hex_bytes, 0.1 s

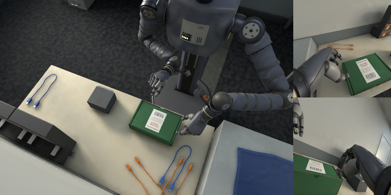R 5 942 493, -44 50 -74, -40 -85 -34, 24, tips 15 19 124, 15 74 126, 7 43 74, -10 40 66, -21 39 60. L 122 906 308, -48 85 22, 41 0 91, 35, tips 15 -12 124, 15 -81 125, 7 -44 74, -10 -40 66, -21 -39 59. Base. Camera 1082, -3 89 45, 100 4 0

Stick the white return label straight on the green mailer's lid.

800800800800800800BE6800800800800800800800800800800800800800800800800800800800800800A11800800800800800800800800800800800800800800800800800800
